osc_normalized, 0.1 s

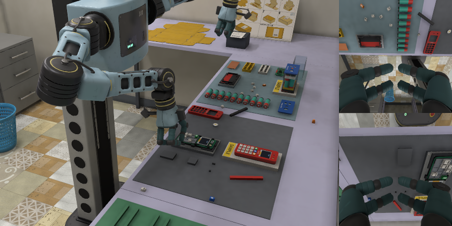R 366 -223 868, 23 0 -97, 2 100 1, 8, tips 19 -12 109, 19 12 109, -19 12 109, -19 -12 109. L 349 337 1050, -12 0 -99, 0 -100 0, 7, tips 19 12 109, 19 -12 109, -19 -12 109, -19 12 109. Base. Camera 713 -1099 1492, -34 81 -48, 92 39 0

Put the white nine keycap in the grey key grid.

[-0.007, -0.147, 0.000, 0.000, 0.021, 0.002, 0.86, 0.000, 0.000, 0.000, 0.000, 0.000, 0.000, 0.000, 0.000, 0.000, 0.000, 0.000, 0.000, 0.000, 0.000, 0.000, 0.000, 0.000, 0.000, 0.87, 0.000, 0.000, 0.000, 0.000, 0.000, 0.000, 0.000, 0.000, 0.000, 0.000, 0.000, 0.000, 0.000, 0.000, 0.000]
